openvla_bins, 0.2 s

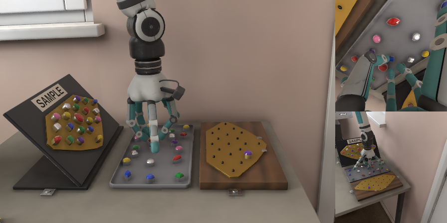R -35 53 847, 5 95 31, -97 -2 22, 24, tips 0 -20 146, 113 -36 129, 12 16 147, -11 16 146, -109 -35 132. Base. Camera 1100, -5 -95 -31

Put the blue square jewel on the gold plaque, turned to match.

128 134 130 128 128 128 38 128 128 128 128 128 128 128 128 128 128 128 128 128 128 128 128 128 128
